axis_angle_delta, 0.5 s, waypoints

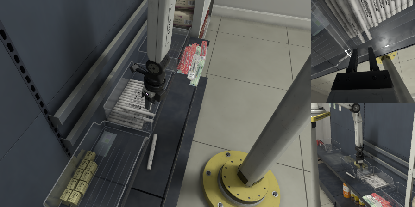R 337 -282 113, 8 -10 -99, -91 -41 -3, 24. Camera 574 198 719, -31 -58 -75, -89 46 1

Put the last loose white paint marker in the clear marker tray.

position: 3.9 10.7 -0.6; rotation: 0.10 -0.24 -0.96 33.4
